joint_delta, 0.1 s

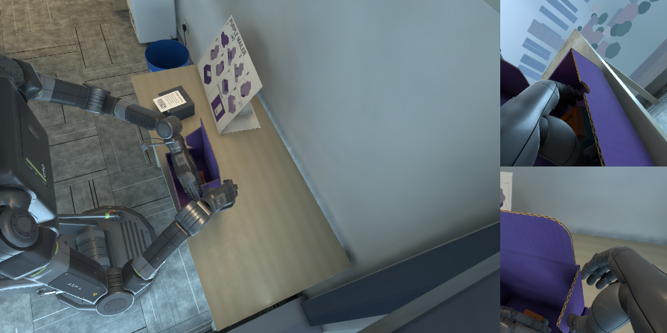R joints 22 22 -9 110 44 -74 35, 503 -142 952, 6 61 -79, 100 -3 6, 50, tips 13 14 124, 21 79 126, 4 79 125, -13 80 122, -28 82 109. L joints 36 21 -51 89 70 -56 -58, 437 -26 805, 21 -20 -96, 6 98 -20, 96, tips 15 13 123, 21 -105 124, 3 -105 125, -13 -106 122, -28 -104 103. Torso joints 323. Base. Camera 316 -550 1862, 30 42 -86, 92 -37 14

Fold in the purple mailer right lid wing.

R511469509460539511514498t503501501i500497500m500497500r500497500l500497500 L485498508469545516439492t503489503i500500500m500500500r500501500l500500500 B500500500
